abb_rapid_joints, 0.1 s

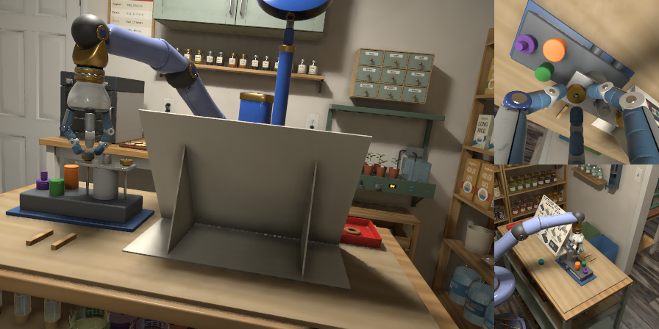R joints 8 41 16 48 -11 92 -111, 628 -11 165, 0 0 -100, -43 90 0, 29, tips 0 -23 147, 19 12 147, -20 11 147. Torso joints 500. Base. Camera 1144 658 313, -87 -45 -18, -47 88 11
MoveAbsJ [8.2,41.3,16.4,48.0,-10.9,92.1,-111.4], vmax, fine, tool0;
g_MoveTo 29.3;
Set_thumb [0.0,-22.5,146.7];
Set_index [19.5,11.7,147.0];
Set_middle [-19.7,11.3,147.0];
Set_torso [499.8];
Set_base [0.0,0.0,0.0];

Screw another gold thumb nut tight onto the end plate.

MoveAbsJ [10.4,41.5,20.9,49.1,-13.9,91.4,-135.4], vmax, fine, tool0;
g_MoveTo 29.0;
Set_thumb [0.0,-21.8,146.6];
Set_index [19.1,11.6,146.6];
Set_middle [-19.8,11.3,147.0];
Set_base [0.1,0.0,0.0];
